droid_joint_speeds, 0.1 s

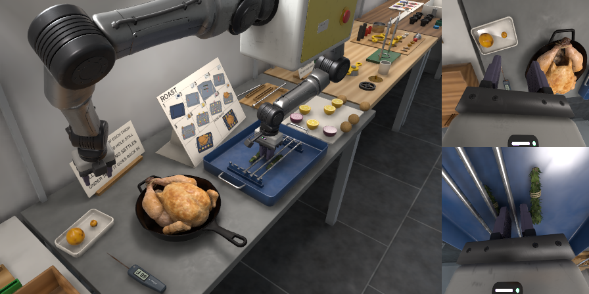R joints 1 26 -80 103 6 -77 -12, 109 -68 38, 0 0 -100, 100 2 0, 20. L joints 19 95 -77 112 48 -19 34, 266 533 230, 30 -6 -95, -22 -98 -1, 50. Torso joints 583. Base. Camera -490 858 875, 54 -60 -60, -74 -67 0

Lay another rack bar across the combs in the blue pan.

[0.12, 0.20, -0.07, 0.66, 0.11, -0.47, 0.11, 0.79, 0.00, 0.01, 0.01, 0.01, 0.02, -0.01, -0.01, 0.47, -0.004, 0.000, 0.000, 0.00]
